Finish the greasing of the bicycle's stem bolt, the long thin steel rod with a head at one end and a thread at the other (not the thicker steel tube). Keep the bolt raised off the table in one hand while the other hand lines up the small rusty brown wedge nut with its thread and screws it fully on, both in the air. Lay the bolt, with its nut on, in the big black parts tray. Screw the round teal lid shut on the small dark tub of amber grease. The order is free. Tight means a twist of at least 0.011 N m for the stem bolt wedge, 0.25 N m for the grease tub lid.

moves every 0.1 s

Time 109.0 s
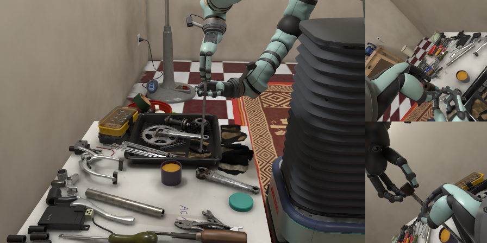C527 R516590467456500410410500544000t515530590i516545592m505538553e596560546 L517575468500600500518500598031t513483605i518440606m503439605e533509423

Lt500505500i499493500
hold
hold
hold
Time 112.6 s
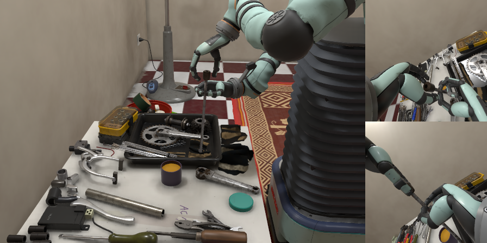C527 R516590466456500410410500544000t515530590i516544592m505538553e596560546 L517575468500600501591499541038t513486605i517436606m503435605e550534402

L501500502498473501500e524533534
L500499504500476501500e562559553
L501501500499478500500e577557563
L504504493497479499500
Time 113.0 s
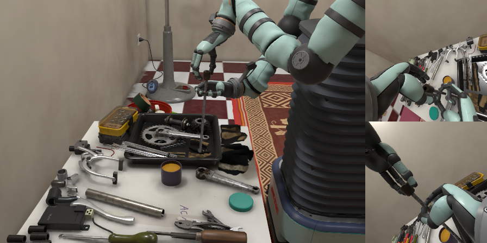C527 R516590467456500410410500544000t515530590i516544592m505538553e596560546 L517575469501600502571498571038t513486605i517436606m503435605e571554423

L504503496497481500500
L502503498498484500500
hold
L502501500499498501500
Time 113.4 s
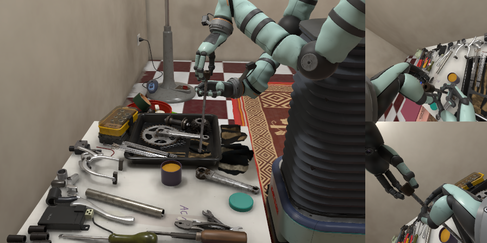C527 R516590467456500410410500544000t515530590i516544592m505538553e596560546 L517575468500600500556500583038t513486605i517436606m503435605e580556437

hold
L501501499
hold
Lt500498500i500502500m500501500
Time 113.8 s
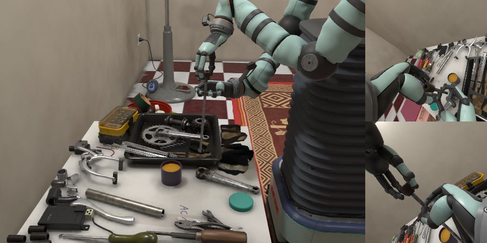C527 R516590467456500410410500544000t515530590i516544592m505538553e596560546 L517575468500600500556500583038t513486605i517436606m503435605e580556436

L501501500t500494500i500506500m500505500
hold
Lt500495500i500506500m500505500
Lt499496500i500506500m500505500
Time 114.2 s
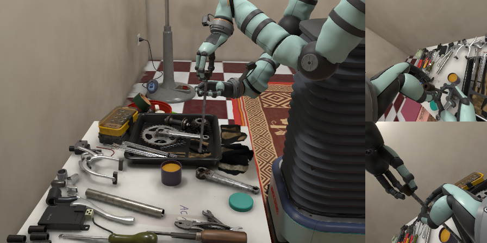C527 R516590467456500410410500544000t515530590i516544592m505538553e596560546 L517576468500600500556500583026t513480605i517442606m504441605e580556436

Lt499496500i500506500m500505500
Lt500496500i500506500m500505500
Lt500495500i500506500m500505500
Lt500495500i500507500m500505500
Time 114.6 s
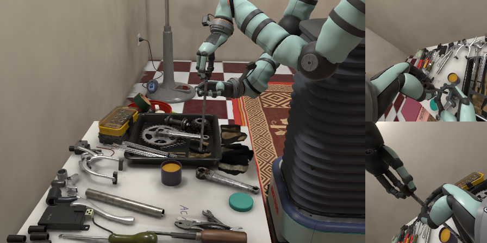C527 R516590467456500410410500544000t515530590i516544592m505538553e596560546 L517576468500600500556500583017t513477605i518448606m504447605e580556436

Lt500501500i500501500m500505500
L501501500i500501499m500506500
Lt500495499i500506499m500501500
Lt501487497i500509498m500501499
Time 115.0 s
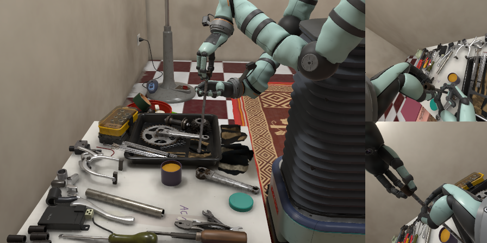C527 R516590467456500410410500544000t515530590i516544592m505538553e596560546 L517576468500600500556500583016t512478605i518450606m503450606e580556436

Lt501482495i499511496m500501498
Lt502484496m500503498
Li499511496m500504498
L501501501
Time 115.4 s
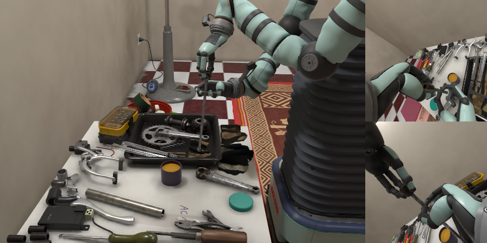C527 R516590467456500410410500544000t515530590i516544591m505538553e596560546 L517576468500600500556500583014t512476605i518450606m503449605e580556436

hold
Lt502485496i499512496
hold
Lt503484495
hold
Li499513495
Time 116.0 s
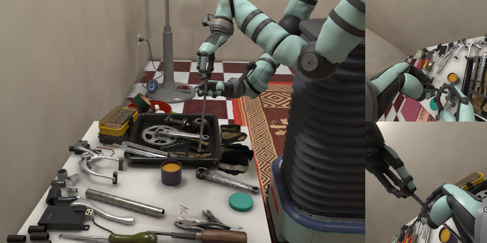C527 R516590467456500410410500544000t515530590i516544591m505538553e596560546 L517576468500600500556500583013t512476605i518450606m503449605e580556437

L500501499t503483495m501505498
hold
L500501500500511500500
L500501500500527500500i499514495m500505498e485500462
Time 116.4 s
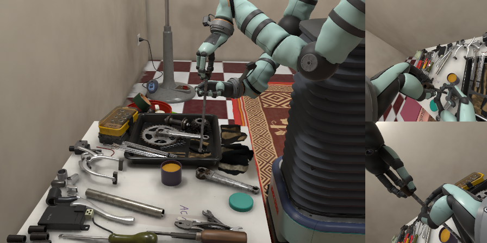C527 R516590467456500410410500544000t515530590i516544591m505538553e596560546 L517576468500600500562501579013t512476605i518450606m504450605e578556433

L500500500500540500500t503481494
L501500501500549499500
L502502500500553499500
L502502500501554498500
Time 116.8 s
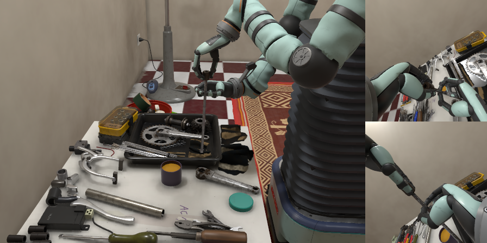C527 R516590466456500410410500544000t515530590i516544591m505538553e596560546 L517576469499600499598502521013t512476605i518451606m503450605e564548405

L502501500501554498500e469451442
L502500500501554498500
L502500499501554498500
L502501500501554499500
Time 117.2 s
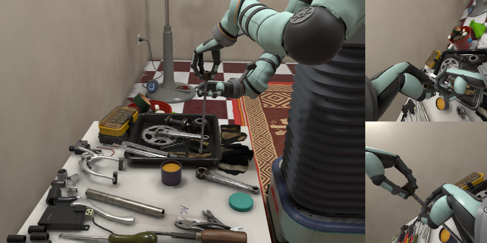C527 R516590466456500410410500544000t515530590i516544591m505538553e596560546 L518576469500600498582499443013t512476605i518451606m503450605e554528384

L502501500501554499500
L502501499501554499500
L500500498501553499500
L499500498501553499500
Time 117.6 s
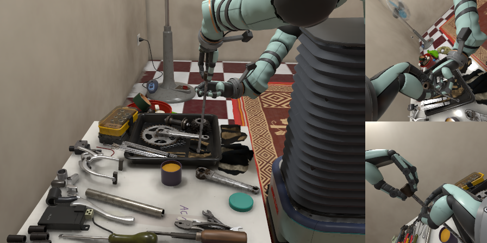C527 R516590466456500410410500544000t514530590i516544591m505538553e596560546 L518576469500600498515498401013t512476605i518451606m503450605e546512381

L500500500501553499500
L501500501501554499500
L502500501500554499500
L502500500500554499500
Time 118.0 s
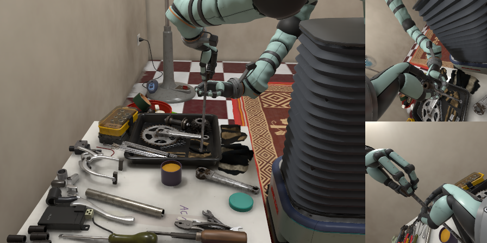C527 R516590466456500410410500544000t515530590i516544591m505538553e596560546 L518576468499600499439499421013t512476605i518451606m503450605e540513393

L501500500500554499500
L501501500500554499500
L501501500499554500500
L500500500499554500500
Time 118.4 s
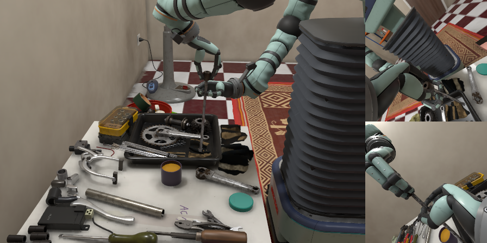C527 R516590467456500410410500544000t515530590i516544591m505538553e596560546 L518576468500600500400500490013t512476605i518451606m503450605e535512412

L500500500499554500500
L500501500499554500500e498492531
L501501500500554500500
L501500500500554500500
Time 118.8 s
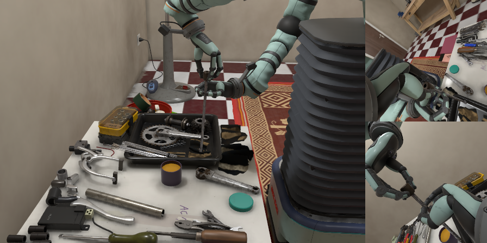C527 R516590467456500410410500544000t515530590i516544591m505538553e596561546 L518576468500600500424500566013t512476605i518451606m503450605e533510425

L500500501499554501500e501498508
L499501501499554501500e499494503
L500501501499549500500
L501501500500542500500e499498492
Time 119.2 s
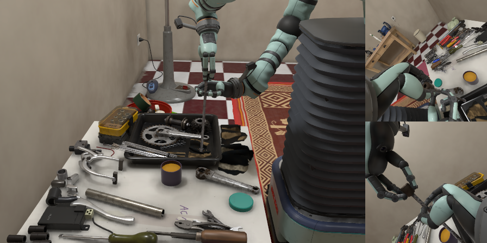C527 R516590467456500410410500544000t515530590i516544591m505538553e596560546 L517576468500600500493500600013t512476605i518450606m503450605e533509426

L501500500500527500500
L501500500500510500500
L501501500500502500500
hold
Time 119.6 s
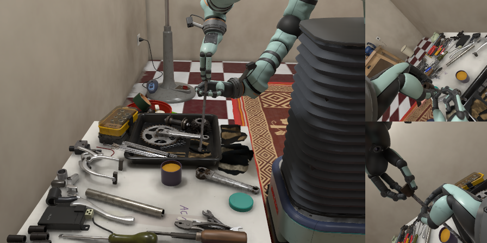C527 R516590467456500410410500544000t515530590i516544591m505538553e596560546 L517576468500600500518500598013t512476605i518450606m503450605e533509424

hold
Le501503499
Le503509498
Lt503485495i499512495m500504498e504512497
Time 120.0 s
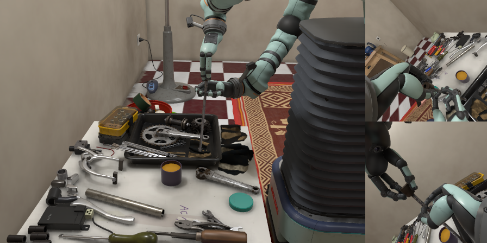C527 R516590467456500410410500544000t515530590i516544591m505538553e596560546 L517576468500600500518500598013t512476605i518450606m503450605e534510423

Lt501494499i500505499m500501500
Lt500501500i500499500m500499500
Lt500501500i500499500
Lt500502500i500498500m500498500
Lt500502500i500498500m500497500
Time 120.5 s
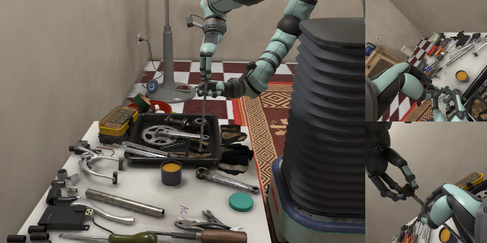C527 R516590467456500410410500544000t515530590i516544591m505538553e596560546 L517576468500600500518500598017t512478605i518448607m503448605e534512423

Lt500504500i499494500m500495500
Lt501509500i499488499m500490500
Li500488499m500490500
Lt501505500i500492499
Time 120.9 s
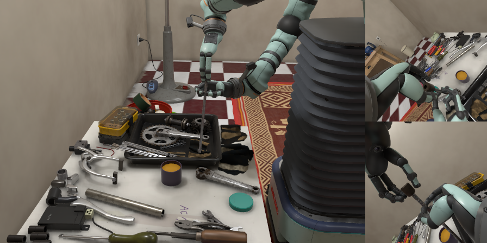C527 R516590467456500410410500544000t515530590i516544591m505538553e596560546 L517576468500600500518500598034t513485605i518438606m503439606e534512423

hold
hold
hold
hold
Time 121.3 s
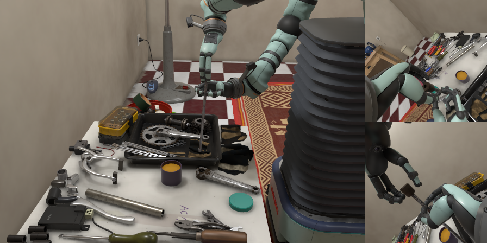C527 R516590467456500410410500544000t515530590i516544591m505538553e596560546 L517576468500600500518500598039t513487605i518435606m503436606e534512423

hold
hold
L501500500500498500500
L501500499500486500500
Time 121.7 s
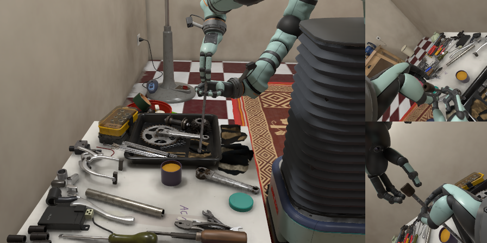C527 R516590466456500410410500544000t515530590i516544591m505538553e596560546 L517576468500600500517500599039t513487605i518435606m503436606e534512423

L501501499500471500500
L501501500500458500500
L501500500500450500500
L502500499500448500500
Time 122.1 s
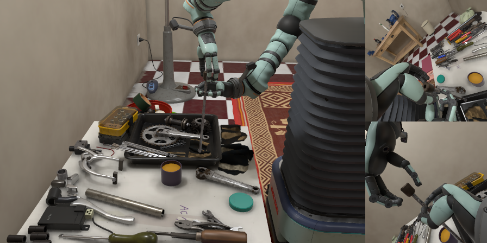C527 R516590467456500410410500544000t515530590i516544591m505538553e596560546 L518576468500600500459500591039t513487605i518435606m503436606e533507427

L502500500500447500500
L502500500500447500500
L501500500500447500500
L501500500501447500500
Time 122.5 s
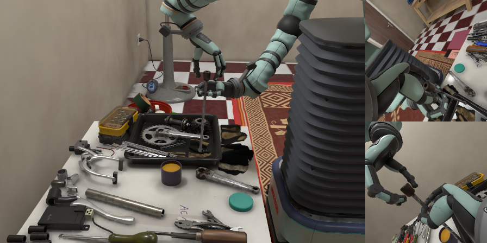C527 R516590467456500410410500544000t515530590i516544591m505538553e596560546 L518576468500600499405500532039t513487605i518435606m503436606e532507422

L502501500501448500500
L502501499501448500500
L501501500501447500500
L501501500500447500500
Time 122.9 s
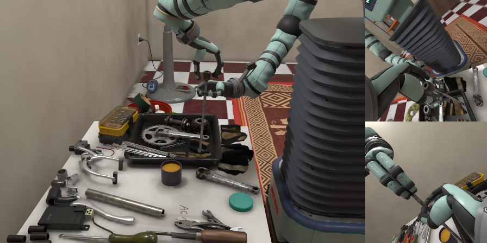C527 R516590466456500410410500544000t515530590i516544591m505538553e596560546 L518576469500600499412500453039t513487605i518435606m503436606e535509405

L501501500500447501500
L501500500501447501500e512494458
L501500500501448501500
L500501500501451501500
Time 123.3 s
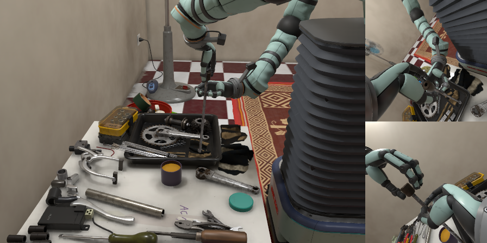C527 R516590466456500410410500544000t515530590i516544591m505538553e596561546 L518576469501600498473498404039t513487605i518435606m503436606e540506388

L501500500501454501500
L504500501501456501500e513509484
L504500502501455501500e522537485
L500500501500451502500e522545493
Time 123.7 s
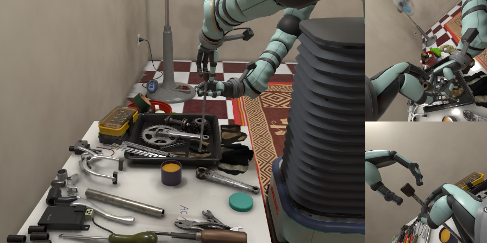C527 R516590466456500410410500544000t515530590i516544591m505538553e596560546 L518576469502600499541498409039t513487605i518435606m503436606e545510381

L498500500500448502500
L498499500500447503500
L499500500499446503500
L500500500499446502500
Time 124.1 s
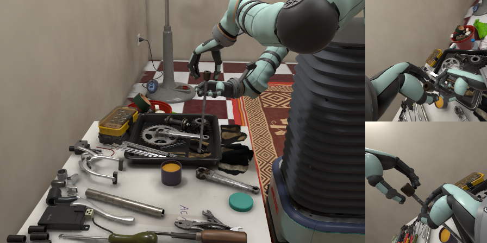C527 R516590466456500410410500544000t515530590i516544591m505538553e596560546 L517576469502600500594498467039t513487605i518435606m503436606e551528387

L500499500499447502500
L501499499498447502500e522544553
L500499501498447502500e541551567
L499499501498449503500e562551584
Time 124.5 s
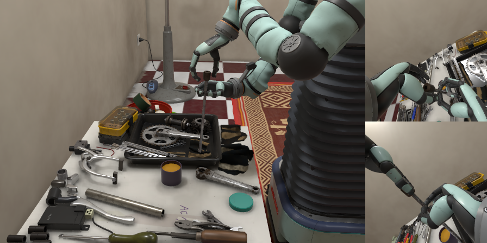C527 R516590466456500410410500544000t515530590i516544591m505538553e596560546 L517576469501600502589498545039t513487605i518435606m503436606e562548410

L502500498498455502500
L504502497497467500500
L503502498497483500500
hold
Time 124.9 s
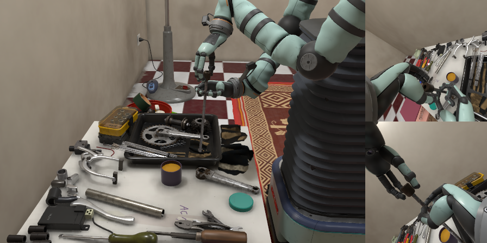C527 R516590467456500410410500544000t515530590i516544591m505538553e596560546 L517576468501600501557498582039t513487605i518435606m503436606e579556436

hold
hold
Lt500493500i500505500m500505500
hold
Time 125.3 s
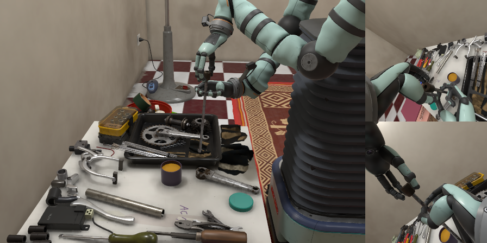C527 R516590467456500410410500544000t515530590i516544591m505538553e596560546 L517576468501600500556500583037t513485605i518436606m503437606e580556437

L501501500t500493500i500506500m500506500
Lt500493500i500506500m500506500
Li500506500m500506500
Lt499495500i500506500m500506500
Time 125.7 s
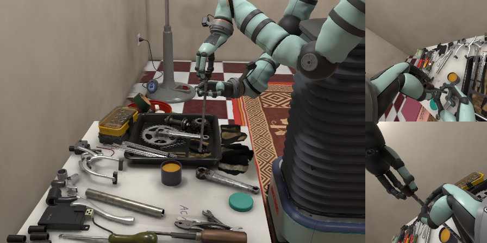C527 R516590467456500410410500544000t515530590i516544591m505538553e596560546 L517576468501600500556500583021t513477605i518444606m503444606e580556436

Lt499494500i500506500m500506500
Rt502508497 Lt500494500i500506500m500506500
Lt500496499i500502499m500502499
Lt501490496i500505498m500503498
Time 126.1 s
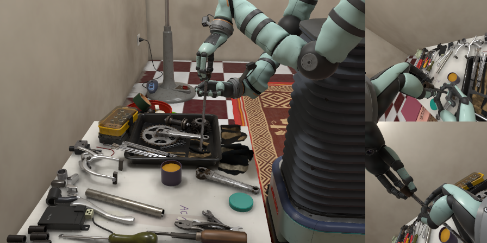C527 R516590467456500410410500544000t515529590i516544591m505538553e596560546 L517576468501600500556500583015t513475606i518448606m503448606e580556437

Lt502483494i499508497m501504497
Lt502481493i499511496m501506497
Lt501483494
L501501499t501483494
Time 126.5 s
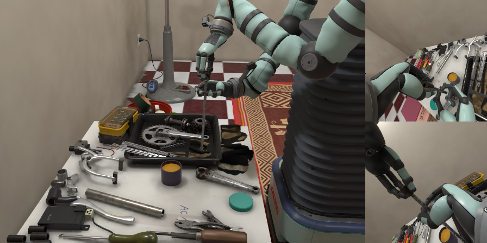C527 R516590467456500410410500544000t515529590i516544591m505538553e596560546 L517576468501600500556500583013t513473605i517448605m504448605e580556436

hold
hold
hold
hold
L501500500500506501500
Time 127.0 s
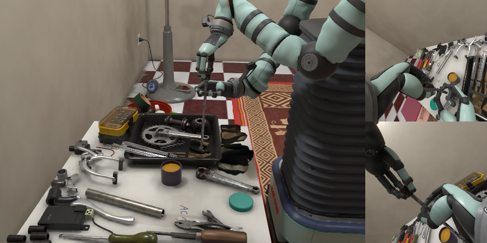C527 R516590466456500410410500544000t515529590i516544591m505538553e596560546 L517576468501600500556500583013t513473605i517448605m504448605e580556436

L500500500500520501500e490502472
L500501501500535500500
L500500501501546500500
L501501500501551499500
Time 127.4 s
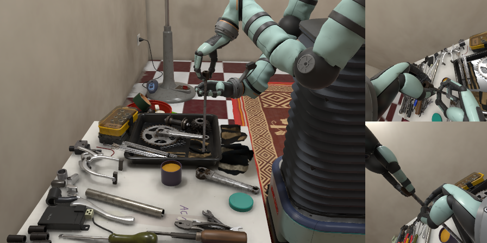C527 R516590467456500410410500544000t516529590i516544591m505538553e596560546 L517576469499600500588501547013t513473605i517448605m504448605e570554415

L502501500500553498500e456454429
L502501500500554498500
L502500500501554498500
L502500500501554499500
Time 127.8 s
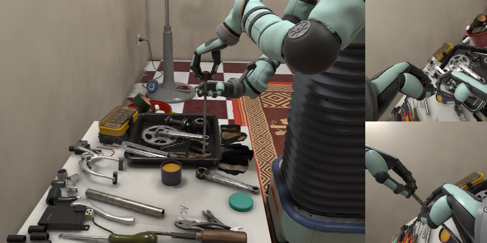C527 R516590466456500410410500544000t516529590i516544591m505538553e596560546 L518576469500600499595500469013t513473605i517448605m504448605e556534389

L502500500501554499500
L502501499501554498500
L502501499501554498500
L501500499501553499500
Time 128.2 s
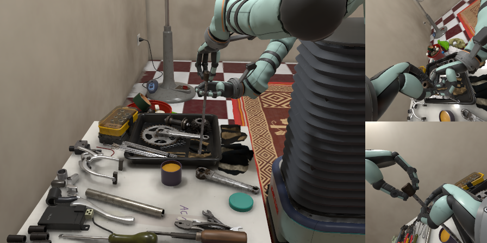C527 R516590466456500410410500544000t515529590i516544591m505538553e596560546 L519577469500600498542498409013t513473605i517448605m504448605e549517380

L499500499501551499500
L499499500501551499500
L501499500501552499500
L502500501501554498500
